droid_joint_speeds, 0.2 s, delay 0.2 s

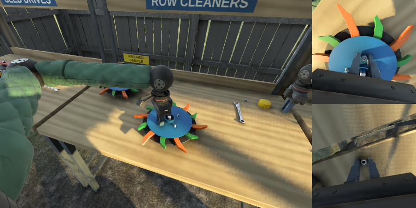R joints 98 50 -110 78 -82 77 -58, 908 -454 13, 0 0 -100, -99 10 0, 21. L joints 86 50 -87 132 87 -91 -152, 565 147 68, 0 0 -100, 80 60 0, 19. Torso joints 595. Base. Camera 145 26 515, 74 25 -63, 31 -95 0

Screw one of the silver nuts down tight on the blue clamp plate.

[-0.03, 0.00, -0.01, -0.01, -0.01, -0.03, 0.00, 0.81, -0.09, 0.02, 0.03, 0.01, -0.07, 0.03, 1.94, 0.83, 0.029, 0.000, 0.000, 0.00]
